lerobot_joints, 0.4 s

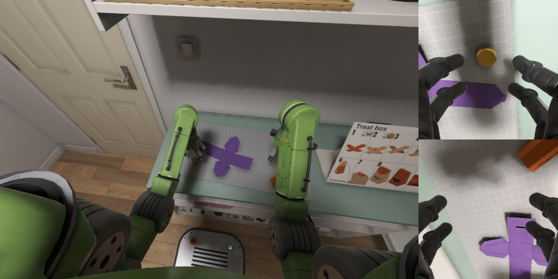R joints -3 -29 86 73 102 153 -46, 484 -227 990, 26 -19 -95, -88 35 -31, 92, tips 18 -54 147, 18 54 147, -18 54 147, -18 -54 146. L joints -8 -21 73 64 65 -154 -31, 468 144 886, 2 0 -100, 24 97 1, 52, tips 18 34 146, 18 -34 146, -18 -34 147, -18 33 147. Torso joints 682. Base. Camera 106 11 1519, 58 9 -81, 15 -99 0
{"right_j1.pos": -3.3, "right_j2.pos": -28.5, "right_j3.pos": 85.7, "right_j4.pos": 73.1, "right_j5.pos": 102.2, "right_j6.pos": 153.3, "right_j7.pos": -46.2, "right_grip.pos": 73, "right_thumb_x.pos": 18.3, "right_thumb_y.pos": -53.9, "right_thumb_z.pos": 147.0, "right_index_x.pos": 18.4, "right_index_y.pos": 53.8, "right_index_z.pos": 146.9, "right_middle_x.pos": -18.4, "right_middle_y.pos": 54.2, "right_middle_z.pos": 146.6, "right_ring_x.pos": -18.4, "right_ring_y.pos": -54.0, "right_ring_z.pos": 146.4, "left_j1.pos": -8.0, "left_j2.pos": -20.7, "left_j3.pos": 72.6, "left_j4.pos": 64.5, "left_j5.pos": 64.7, "left_j6.pos": -153.7, "left_j7.pos": -31.1, "left_grip.pos": 41, "left_thumb_x.pos": 18.3, "left_thumb_y.pos": 34.0, "left_thumb_z.pos": 146.5, "left_index_x.pos": 18.4, "left_index_y.pos": -34.0, "left_index_z.pos": 146.3, "left_middle_x.pos": -18.4, "left_middle_y.pos": -33.8, "left_middle_z.pos": 146.5, "left_ring_x.pos": -18.4, "left_ring_y.pos": 33.3, "left_ring_z.pos": 146.9, "t1.pos": 682.0, "forward.pos": 0.0, "left.pos": 0.0, "turn_left.pos": 0.0}

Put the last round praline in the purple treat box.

{"right_j1.pos": -3.2, "right_j2.pos": -28.5, "right_j3.pos": 85.7, "right_j4.pos": 73.1, "right_j5.pos": 102.3, "right_j6.pos": 153.3, "right_j7.pos": -46.3, "right_grip.pos": 73, "right_thumb_x.pos": 18.3, "right_thumb_y.pos": -53.5, "right_thumb_z.pos": 146.9, "right_index_x.pos": 18.4, "right_index_y.pos": 54.2, "right_index_z.pos": 146.9, "right_middle_x.pos": -18.4, "right_middle_y.pos": 54.2, "right_middle_z.pos": 147.3, "right_ring_x.pos": -18.4, "right_ring_y.pos": -53.8, "right_ring_z.pos": 146.4, "left_j1.pos": -9.1, "left_j2.pos": -19.6, "left_j3.pos": 72.3, "left_j4.pos": 62.3, "left_j5.pos": 64.9, "left_j6.pos": -153.8, "left_j7.pos": -30.7, "left_grip.pos": 41, "left_thumb_x.pos": 18.3, "left_thumb_y.pos": 34.2, "left_thumb_z.pos": 146.5, "left_index_x.pos": 18.4, "left_index_y.pos": -33.8, "left_index_z.pos": 146.2, "left_middle_x.pos": -18.4, "left_middle_y.pos": -34.5, "left_middle_z.pos": 146.5, "left_ring_x.pos": -18.4, "left_ring_y.pos": 33.6, "left_ring_z.pos": 147.0, "t1.pos": 682.0, "forward.pos": 0.0, "left.pos": -0.1, "turn_left.pos": 0.0}
